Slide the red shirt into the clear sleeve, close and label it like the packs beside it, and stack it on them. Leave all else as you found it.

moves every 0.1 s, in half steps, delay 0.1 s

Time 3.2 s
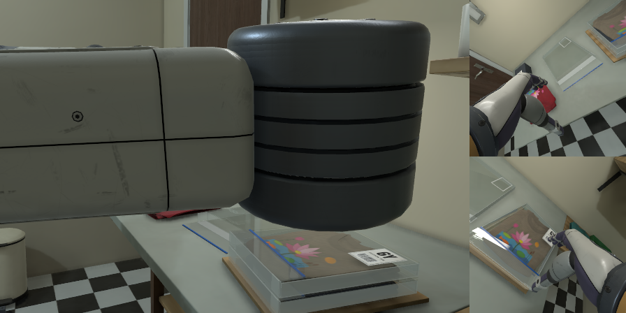C508 R526538395500600500587500549096t515488623i521606624m504606625r487607622l472604602e510500300 L443525478500600500413500451096t515512623i521394624m504394625r487393622l472396602e339479465

hold
R500494500 L500494500
R500482500e500482500 L500482500e500482500
R500468500e500466500 L500468500e500466500
R500464500e500462500 L500464500e500462500
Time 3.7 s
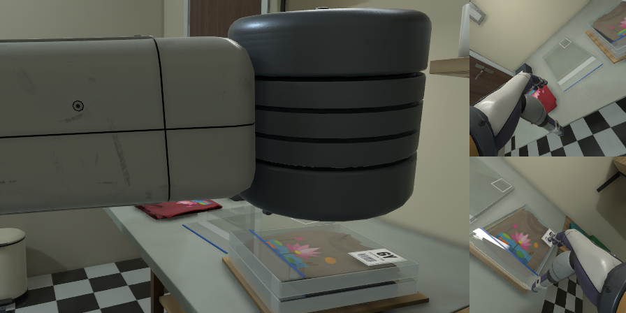C508 R526535395500600500587500549096t515488623i521606624m504606625r487607622l472604602e510499300 L443523478500600500413500451096t515512623i521394624m504394625r487393622l472396602e339478465

R498476499e500474500 L498476499e500474500
Le500490500
hold
hold
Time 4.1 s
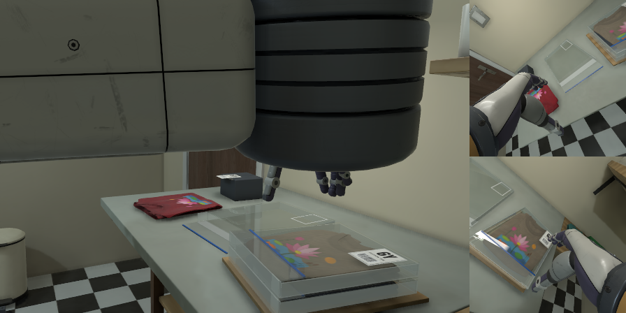C508 R525531395500600500587500549096t515488623i521606624m504606625r487607622l472604602e510493300 L443519478500600500413500451096t515512623i521394624m504394625r487393622l472396602e339473465

hold
R500498500 L500498500
hold
B500504500
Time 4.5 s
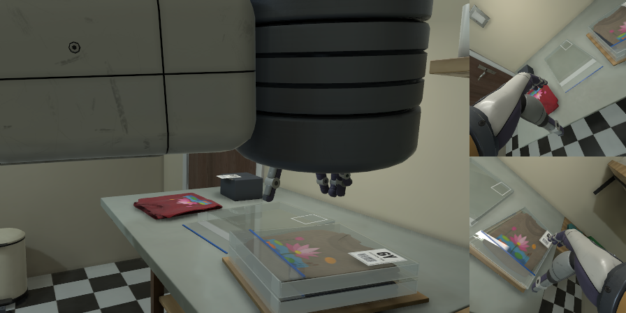C508 R525531395500600500587500549096t515488623i521606624m504606625r487607622l472604602e510494300 L443519478500600500413500451096t515512623i521394624m504394625r487393622l472396602e339473465

B500513500
B500523500
B500532500
B500541500
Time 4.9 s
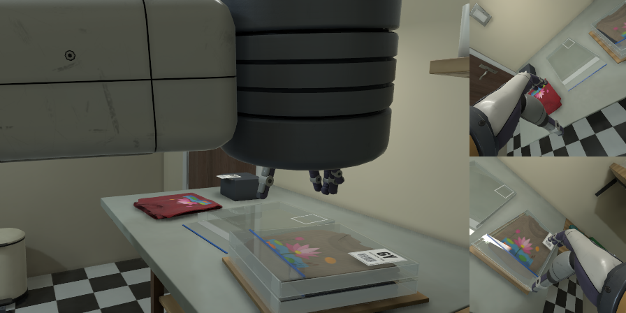C508 R522531401500600500587500549096t515488623i521606624m504606625r487607622l472604602e507494304 L440518484500600500413500451096t515512623i521394624m504394625r487393622l472396602e336473469

B500548500
B500555500
B500560500
B500564500
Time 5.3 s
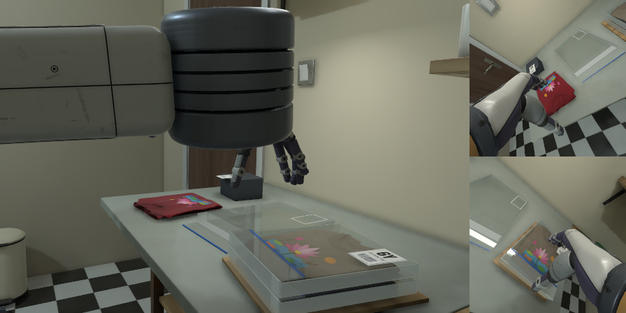C508 R512531420500600500587500549096t515488623i521606624m504606625r487607622l472604602e497494323 L429519503500600500413500451096t515512623i521394624m504394625r487393622l472396602e326473487

B499567500
B499567501
B500566501
B500565500
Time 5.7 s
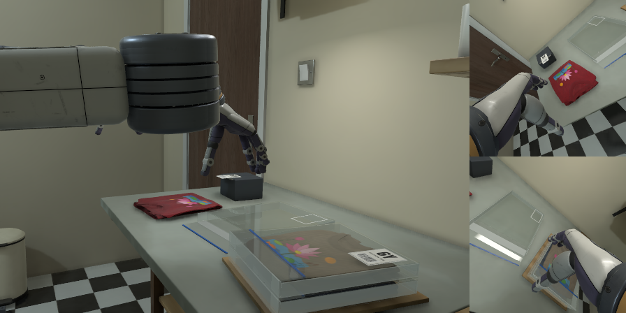C508 R496531446500600500587500549096t515488623i521606624m504606625r487607622l472604602e483494348 L414519529500600500413500451096t515512623i521394624m504394625r487393622l472396602e311473512

B500563500
B500557500
B500552500
B500544500
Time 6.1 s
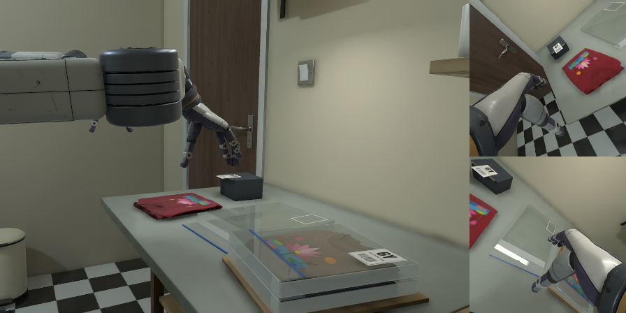C508 R483531470500600500587500549096t515488623i521606624m504606625r487607622l472604602e469494372 L401519553500600500413500451096t515512623i521394624m504394625r487393622l472396602e298473536

B500537500
B500527500
B500518500
B500509500
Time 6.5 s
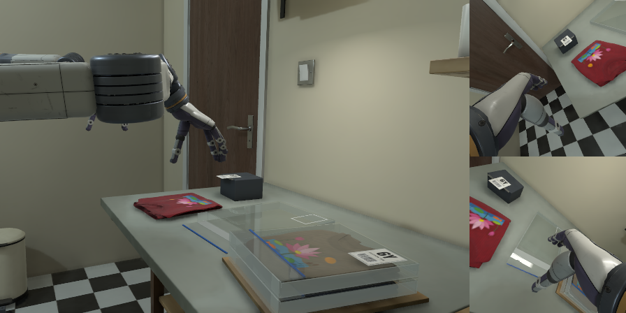C508 R476531483500600500587500549096t515488623i521606624m504606625r487607622l472604602e461494387 L394519566500600500413500451096t515512623i521394624m504394625r487393622l472396602e290473551

hold
hold
hold
hold
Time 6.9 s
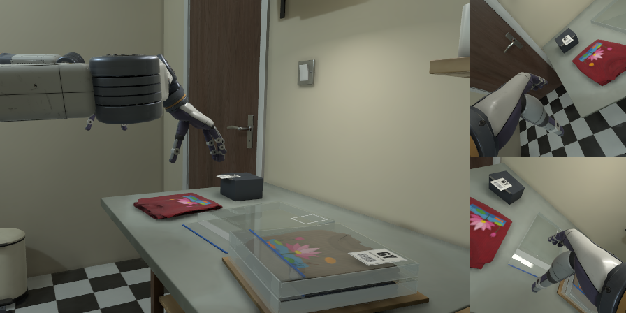C508 R476531483500600500587500549096t515488623i521606624m504606625r487607622l472604602e460494389 L393519566500600500413500451096t515512623i521394624m504394625r487393622l472396602e289473553

hold
hold
Li499500500m500510500r500504501
Li497500500m500534493r500524499l501512505
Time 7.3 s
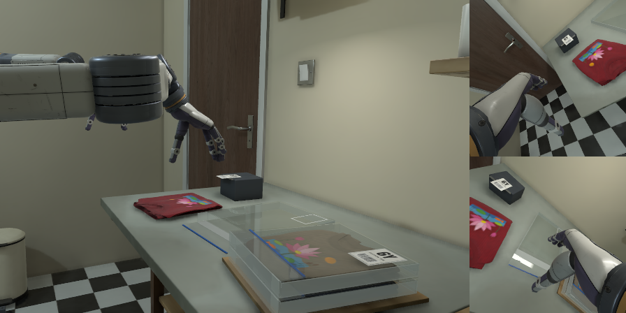C508 R476531484500600500587500549096t515488623i521606624m504606625r487607622l472604602e460494388 L393519567500600500413500451096t515512623i521394624m504394625r487393622l472396602e289473553

Li495500500m501554471r501557481l505543504
Li495500500m502547457r502558455l507562480
Lm501524463r503535451l505547456
Lr501509470l502519459
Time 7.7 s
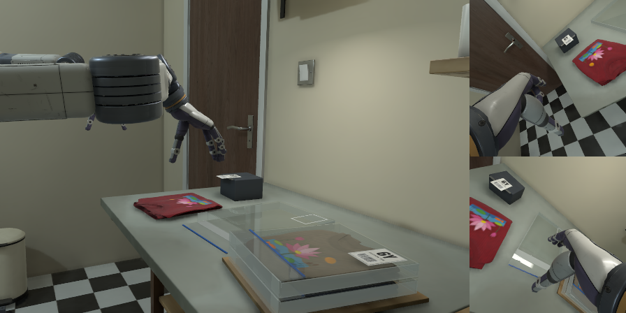C508 R476531484500600500587500549096t515488623i521606624m504606625r487607622l472604602e460494388 L393519567500600500413500451073t515512623i516395624m505453589r489457589l478454594e289473553

Lm501502493l500501478
Lm501500495r500500498l501500495
Lr500500498l501500498
Ri499500500m500493500r500499500 Lm500500498r500500498l501500498
